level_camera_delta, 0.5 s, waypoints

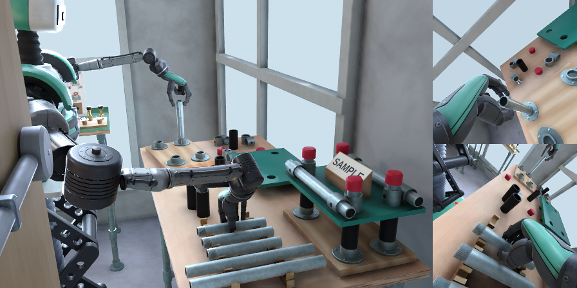R 17 533 922, 0 100 0, -26 0 97, 18, tips 15 31 124, 21 64 125, 3 65 125, -12 66 121, -28 63 109. L -165 367 1659, -1 100 0, -96 -1 -29, 31, tips 15 -24 125, 24 -69 125, 6 -70 125, -10 -40 65, -21 -39 59. Base. Camera 566, -1 32 95, 100 3 0

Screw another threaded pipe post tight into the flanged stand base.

R500499500500501500485t503525490i499485495m500492497r500496498l500498500 L502499499501383499489t500494500i500503500m501506500r500500500l500500500 B500500500
